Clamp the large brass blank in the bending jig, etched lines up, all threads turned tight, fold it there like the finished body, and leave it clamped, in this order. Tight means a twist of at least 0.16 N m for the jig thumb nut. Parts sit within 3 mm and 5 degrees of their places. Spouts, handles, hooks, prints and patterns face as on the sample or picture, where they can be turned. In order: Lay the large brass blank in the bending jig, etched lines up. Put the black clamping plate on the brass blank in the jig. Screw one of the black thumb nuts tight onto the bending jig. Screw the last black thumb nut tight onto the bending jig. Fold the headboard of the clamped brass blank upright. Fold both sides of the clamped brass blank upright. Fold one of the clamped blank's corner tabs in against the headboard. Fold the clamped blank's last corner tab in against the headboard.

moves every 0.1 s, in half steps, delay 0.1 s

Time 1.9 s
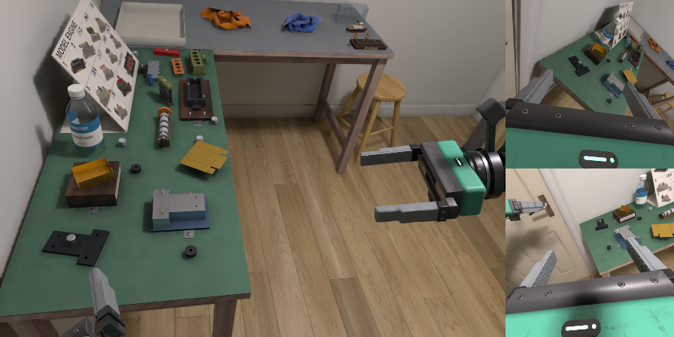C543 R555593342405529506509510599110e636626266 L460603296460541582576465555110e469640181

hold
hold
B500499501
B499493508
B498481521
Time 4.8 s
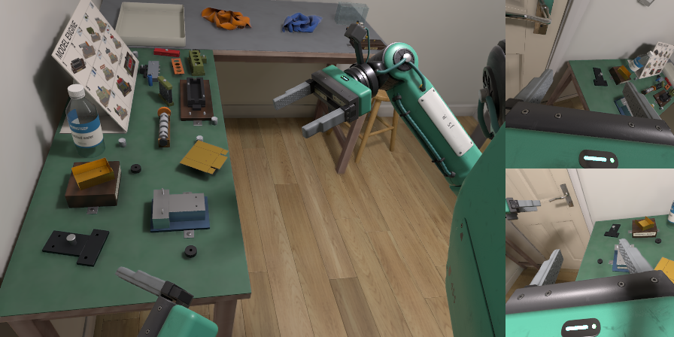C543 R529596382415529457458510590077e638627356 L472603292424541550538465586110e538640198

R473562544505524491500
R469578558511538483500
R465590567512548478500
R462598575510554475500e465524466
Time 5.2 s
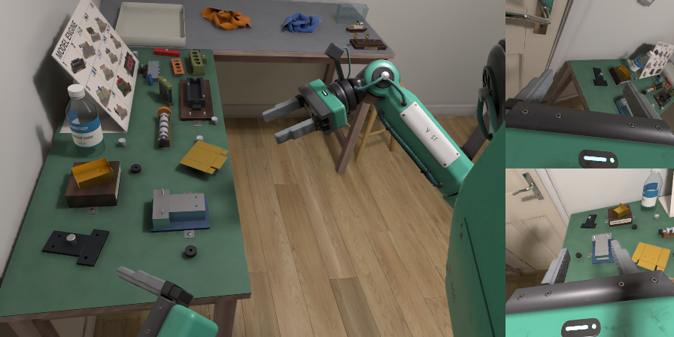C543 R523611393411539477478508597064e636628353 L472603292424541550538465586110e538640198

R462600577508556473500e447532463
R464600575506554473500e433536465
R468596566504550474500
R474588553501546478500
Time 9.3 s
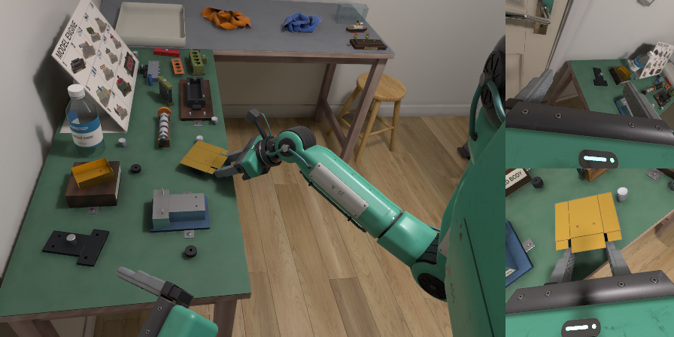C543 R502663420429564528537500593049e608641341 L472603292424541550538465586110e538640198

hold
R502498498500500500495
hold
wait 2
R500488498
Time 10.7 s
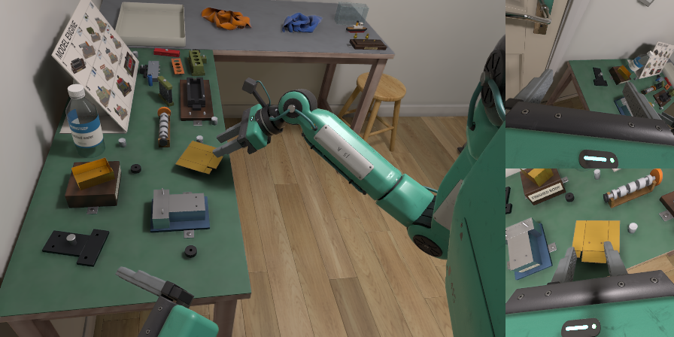C543 R498646420424565504505500600043e610636364 L473603292424541550538465586110e539640197

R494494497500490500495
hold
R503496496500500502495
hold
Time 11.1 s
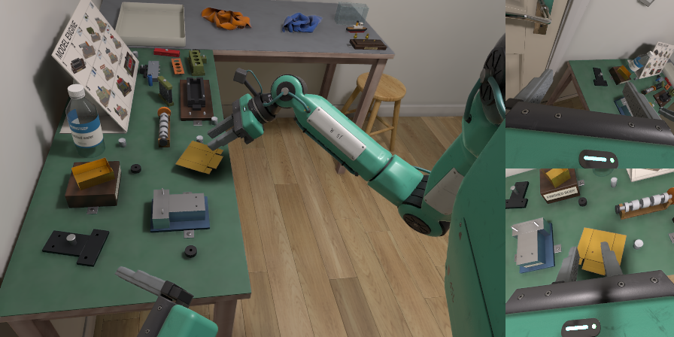C543 R494644420424565493491500600034e608634372 L472603292424541550538465586110e539639197

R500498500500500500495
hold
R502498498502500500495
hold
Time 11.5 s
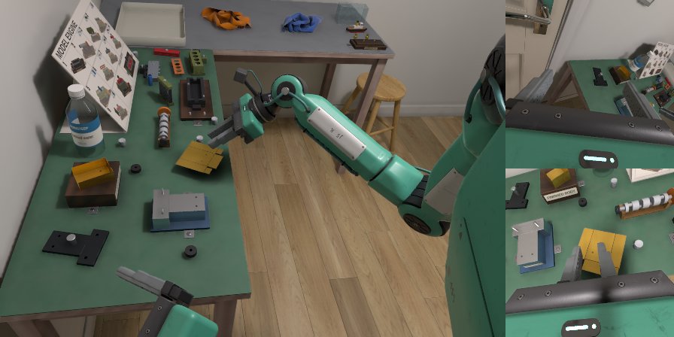C543 R494644420424565493491501600024e608634372 L472603292424541550538465586110e539639197

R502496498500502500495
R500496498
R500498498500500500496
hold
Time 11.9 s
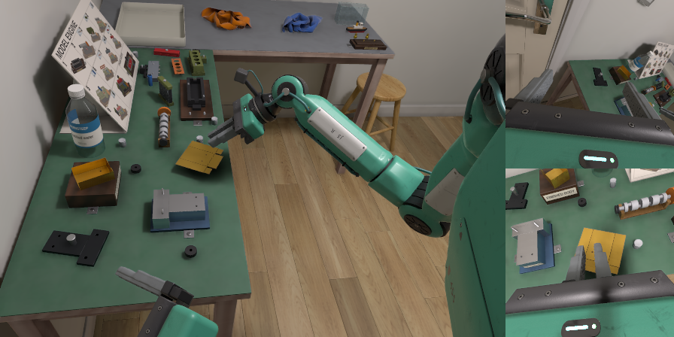C543 R495644420424565494492500600014e608634371 L472603292424541550538465586110e539639197

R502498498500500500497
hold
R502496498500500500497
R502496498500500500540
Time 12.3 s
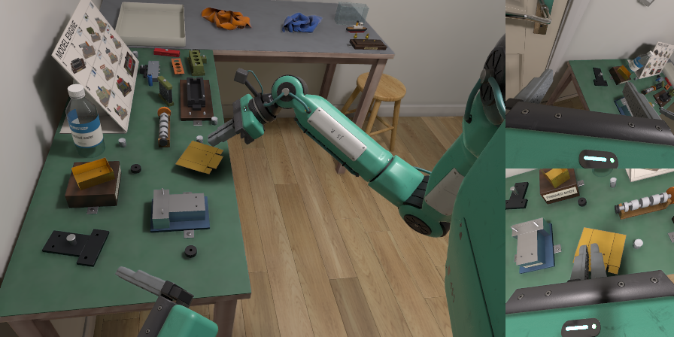C543 R495644420424565493492501600005e608634371 L472603292424541550538465586110e539639197

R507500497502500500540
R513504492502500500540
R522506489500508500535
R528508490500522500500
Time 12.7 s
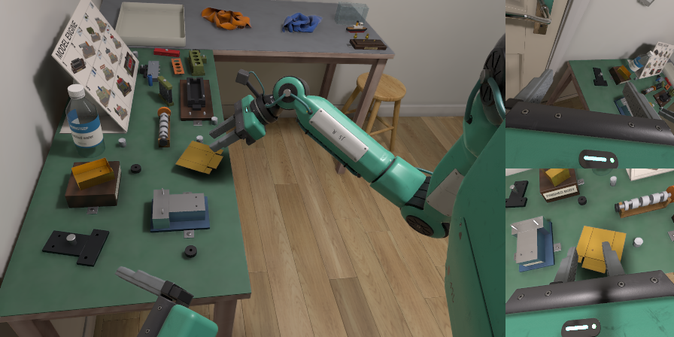C543 R496644420424565494492500600040e610634371 L472603292424541550538465586110e539639197

R530506492500532502500
R527504494500538502500
R527508496500538500500e496520420
R527516496500534500500
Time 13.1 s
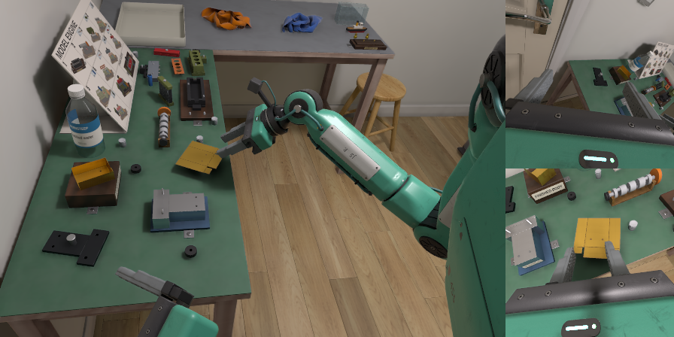C543 R502646418424564510513500599057e613637358 L473603292424541550538465586110e539639197

R523518495502524500500
R517518495
R509514495500502500500
hold
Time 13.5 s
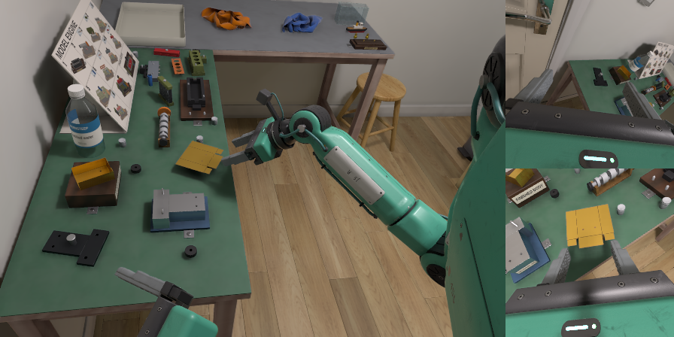C543 R507650418427564524531499595063e613639345 L472603292424541550538465586110e539639198

hold
hold
R500502500
R496510501
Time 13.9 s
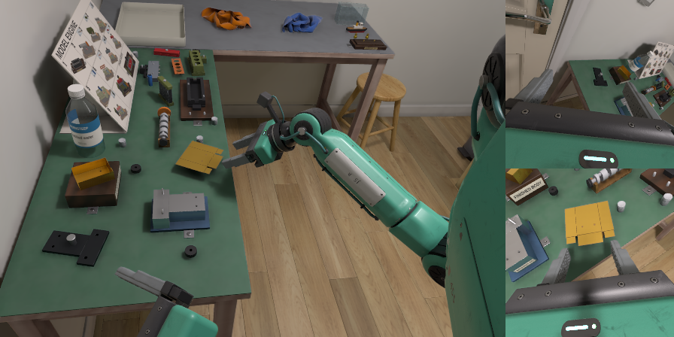C543 R507651417427564524531500595063e614639345 L472603292424541550538465586110e539639198

R490520502
R486530502
R481534503
R481532505
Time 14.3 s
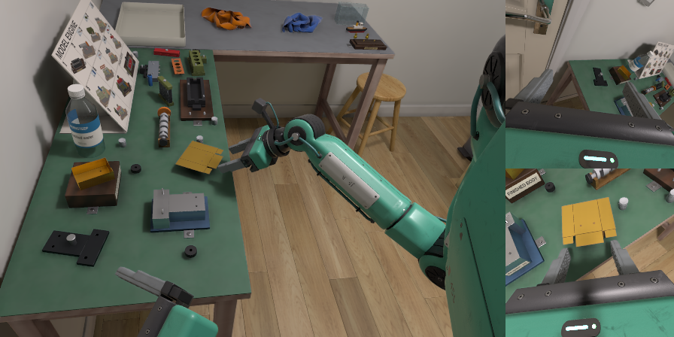C543 R504657418427564524531500595063e612639345 L472603292424541550538465586110e539639197

R483526505
R485518504
R490508502
R494502501
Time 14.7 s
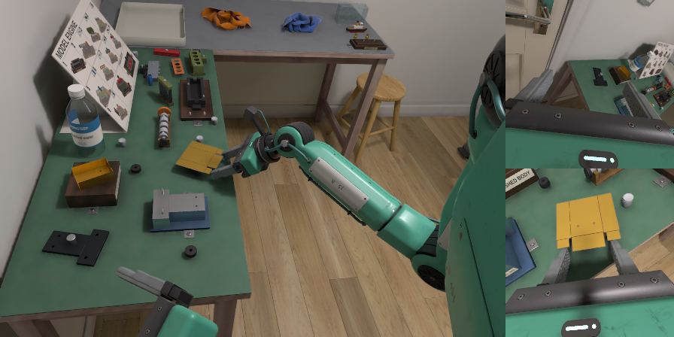C543 R500662420427564524531500595063e609640346 L472603292424541550538465586110e539639197

hold
hold
hold
R502498498500500502495
hold
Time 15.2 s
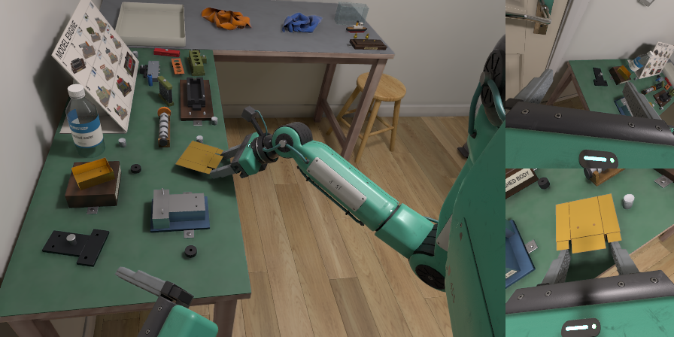C543 R500662420427564524531500595063e608640346 L472603292424541550538465586110e539639197

R502498498500500500495
hold
R500498498500500500495
hold
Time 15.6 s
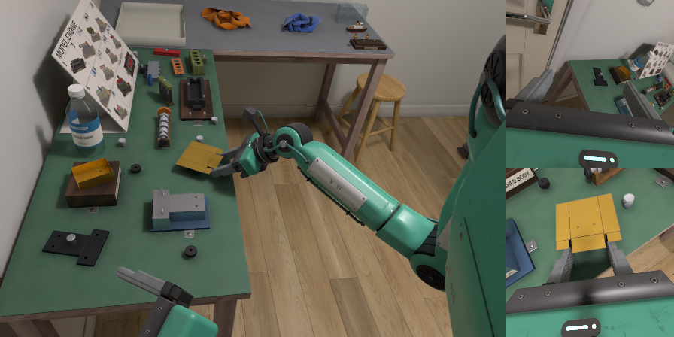C543 R500663420427564524531500595049e608640346 L472603292424541550538465586110e539639197

R500498498500500500495
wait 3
R502488500
R502476498
R500460498500494500500
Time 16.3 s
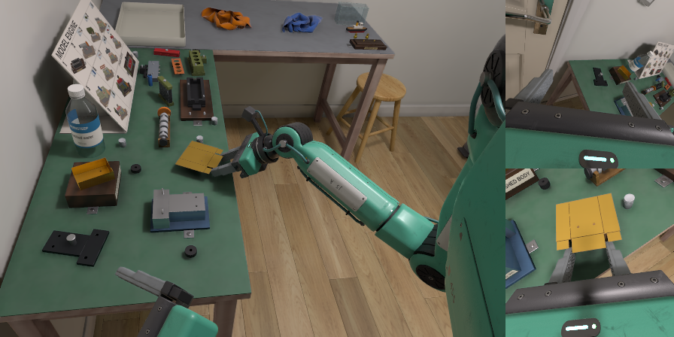C543 R500662420427564523531500595049e608640346 L472603292424541550538465586110e539639197

R498446498500486500500e503494535
R494440499500472500500
R486440500500460500500
R480448501500454500500
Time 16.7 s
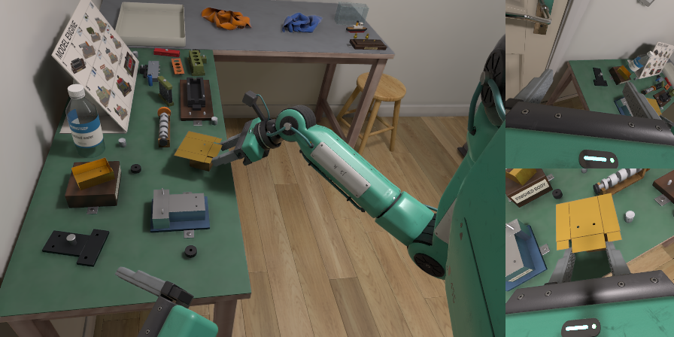C543 R499652420425564515520500598049e609639354 L472603292424541550538465586110e539639197

R476462498500454502500
R487492482500468502500e494486542
R499520465500484500500e503502494
R506526464500494500500
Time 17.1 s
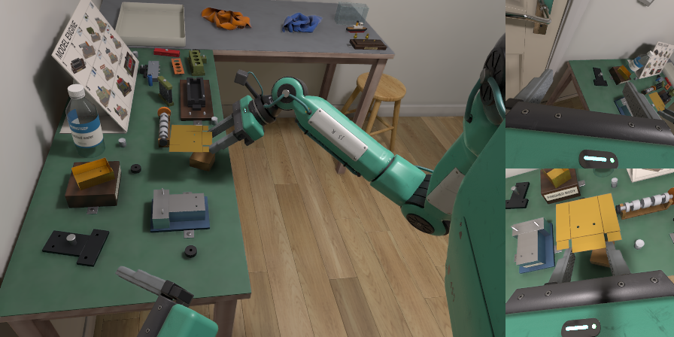C543 R494645419424564491489501599049e609633372 L472603292424541550538465586110e539639197

R506516477
R502508488
hold
hold
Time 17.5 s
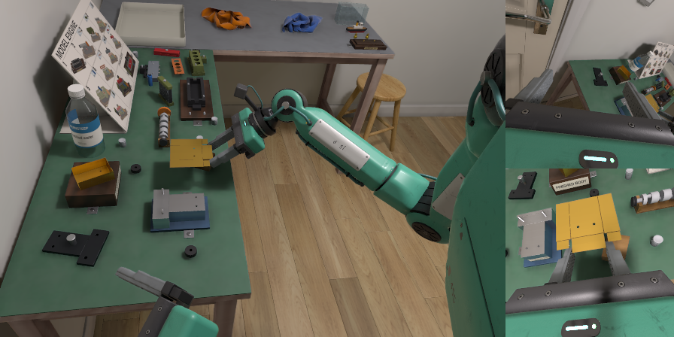C543 R495649413424564489487501599049e611634368 L473603292424541550538465586110e539639197

hold
R503496494
R504496486
R504498476
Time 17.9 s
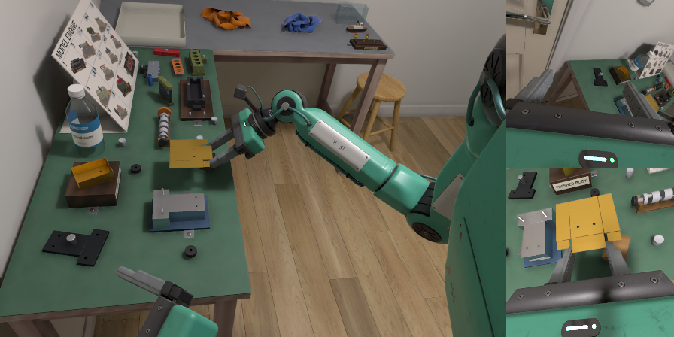C543 R495649413424564489487501599049e611634368 L472603292424541550538465586110e539639197

R503500466
R505502452
R507502442500498502500e514508462
R508504436e515508454
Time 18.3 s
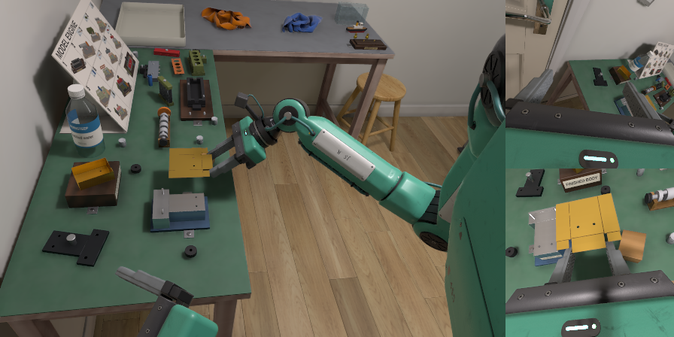C543 R496650405424564489486501599049e613635364 L472603292424541550538465586110e539639197

R511508431e518508450
R510512435
R511514443
R509516457500498502500
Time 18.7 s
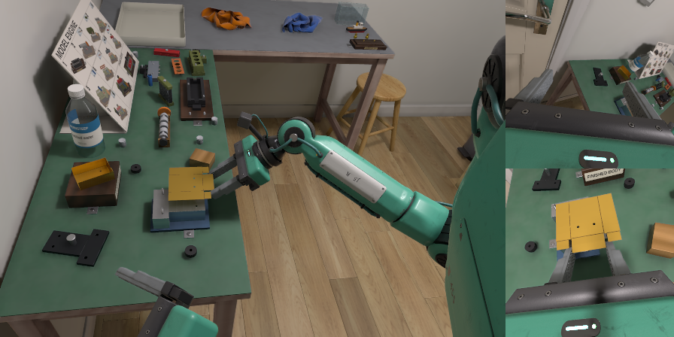C543 R498653391424564489486501599049e617637353 L472603292424541550538465586110e538640198

R509518469
R507514481
R506510489
R505506495
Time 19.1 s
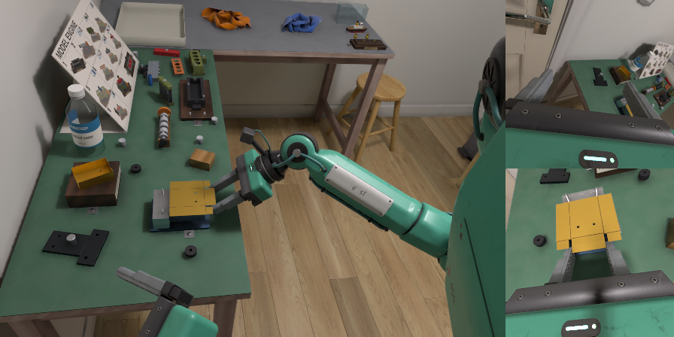C543 R499656385424563488485501599049e621637347 L472603292424541550538465586110e538640198

hold
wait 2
R500498500502500500500
R500500502
R502504500502502500500
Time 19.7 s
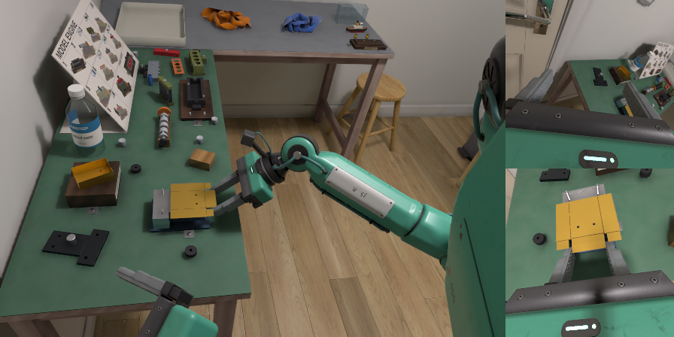C543 R499657385424563488485500599049e621637347 L472603292424541550538465586110e538640198

R502506500
R502506498
R502504498
R502504500
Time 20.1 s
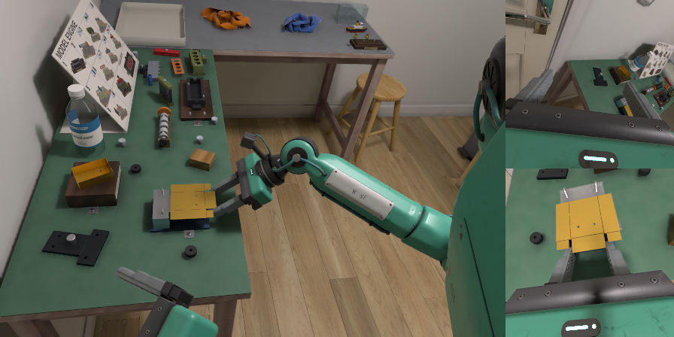C543 R499658385423563489486499599049e621637346 L472603292424541550538465586110e538640198

R502504500
hold
hold
R502500500500500498515
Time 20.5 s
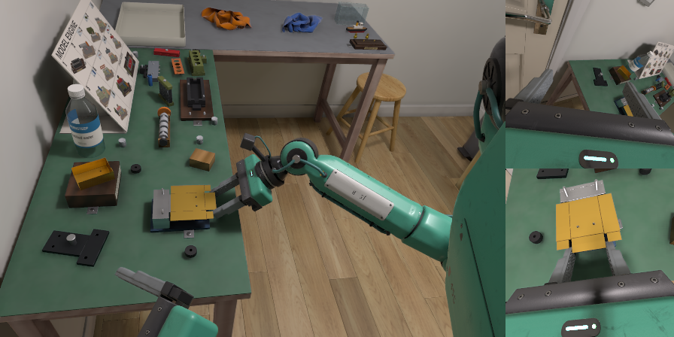C543 R499659385423563489486500599049e621637346 L472603292424541550538465586110e538640198

hold
hold
hold
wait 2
R508492499
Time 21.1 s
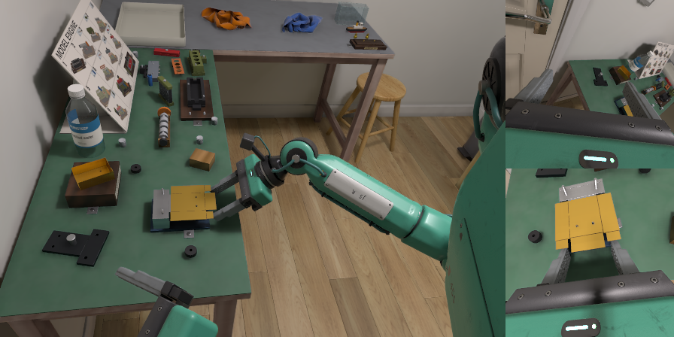C543 R499659385424564489486500599064e621637346 L472603292424541550538465586110e538640198

R516484500
R524470502502498500500
R526456500502494498500e514492514
R507438493507486493500
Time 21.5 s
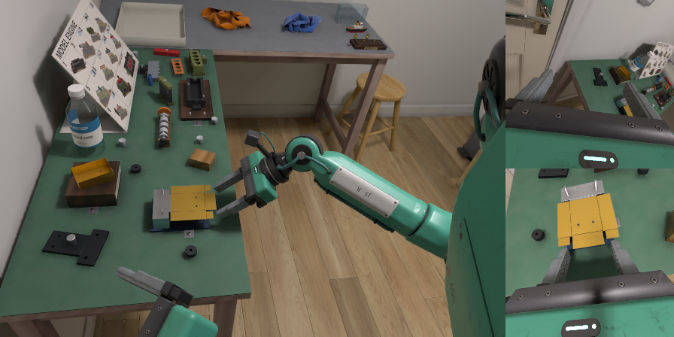C543 R502656385424564489485499599064e624635347 L472603292424541550538465586110e538640198

R478424486510476487500
R444426481513468484500
R419438475513464484500
R403456471510462485500e365492599
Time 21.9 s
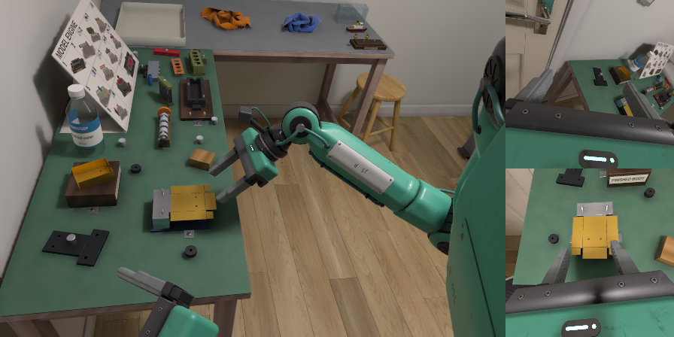C543 R498641383432571482469495595064e616635363 L473603292424541550538465586110e538640198

R398472468508460487500e357486577
R394486465508458487500e357478559
R392492465506458489500e358470543
R392496467503458492500e360468527
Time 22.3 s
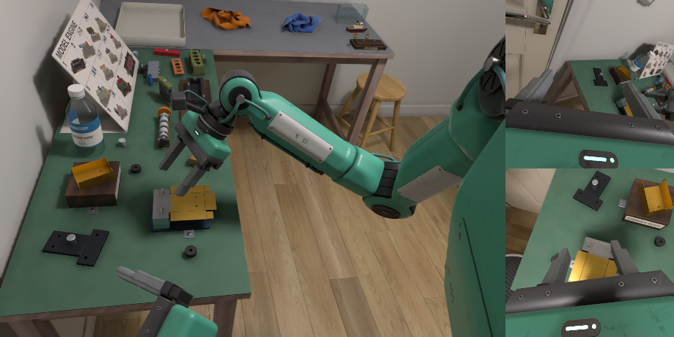C543 R475635377448579469441493581064e586632381 L472603292424541550538465586110e538640198

R392500465501458494500e362464513
R390506465499458494500e365458499
R394510465499458496500e368452488
R410524466496462497500
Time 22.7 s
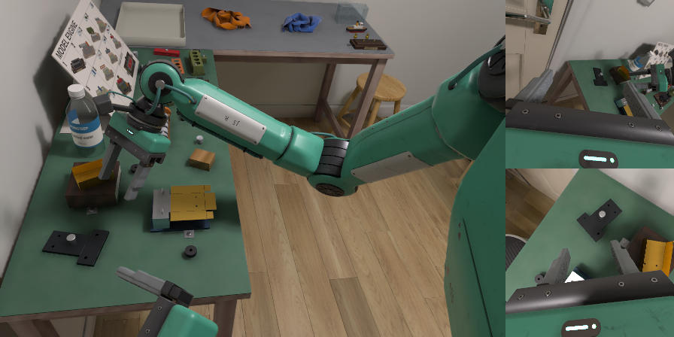C543 R451636370466583456418497558064e556623385 L472603292424541550538465586110e539640198

R430540469496468499500
R453550475496480501500
R475552478498492502500
R492542485
